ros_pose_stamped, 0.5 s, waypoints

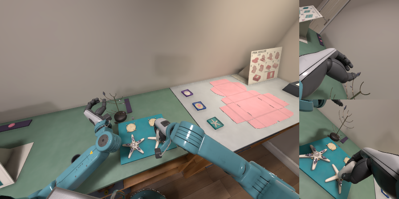R 385 10 117, 2 6 -100, 87 49 5, 21, tips 15 27 124, 21 64 126, 4 63 124. L 459 319 220, 99 14 1, 14 -99 -1, 18, tips 15 -31 124, 21 -63 125, 4 -64 125. Base. Head 10 44. Camera 155 15 571, 71 13 -70, 18 -98 0
right_pose: {position: {x: 0.3854, y: 0.0098, z: 0.1174}, orientation: {x: -0.502, y: -0.864, z: -0.033, w: 0.006}}
right_gripper: {position: 0.0207}
right_thumb: {thumb_x: 0.0151, thumb_y: 0.0275, thumb_z: 0.1244}
right_index: {index_x: 0.0209, index_y: 0.0638, index_z: 0.1260}
right_middle: {middle_x: 0.0043, middle_y: 0.0626, middle_z: 0.1245}
left_pose: {position: {x: 0.4589, y: 0.3185, z: 0.2201}, orientation: {x: -0.704, y: -0.045, z: -0.707, w: 0.055}}
left_gripper: {position: 0.0178}
left_thumb: {thumb_x: 0.0150, thumb_y: -0.0305, thumb_z: 0.1245}
left_index: {index_x: 0.0208, index_y: -0.0630, index_z: 0.1250}
left_middle: {middle_x: 0.0037, middle_y: -0.0635, middle_z: 0.1251}
base: {forward: 0.0000, left: 0.0000, turn_left: 0.000}
head: {pan: 0.176, tilt: 0.769}

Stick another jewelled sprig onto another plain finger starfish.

right_pose: {position: {x: 0.3831, y: 0.0115, z: 0.1034}, orientation: {x: -0.502, y: -0.865, z: -0.032, w: 0.007}}
right_gripper: {position: 0.0053}
right_thumb: {thumb_x: 0.0163, thumb_y: 0.0346, thumb_z: 0.1230}
right_index: {index_x: 0.0208, index_y: 0.0569, index_z: 0.1236}
right_middle: {middle_x: 0.0038, middle_y: 0.0611, middle_z: 0.1237}
left_pose: {position: {x: 0.4720, y: 0.3249, z: 0.2181}, orientation: {x: -0.705, y: -0.049, z: -0.705, w: 0.056}}
left_gripper: {position: 0.0183}
left_thumb: {thumb_x: 0.0150, thumb_y: -0.0305, thumb_z: 0.1244}
left_middle: {middle_x: 0.0038, middle_y: -0.0634, middle_z: 0.1251}
base: {forward: 0.0001, left: 0.0001, turn_left: 0.000}
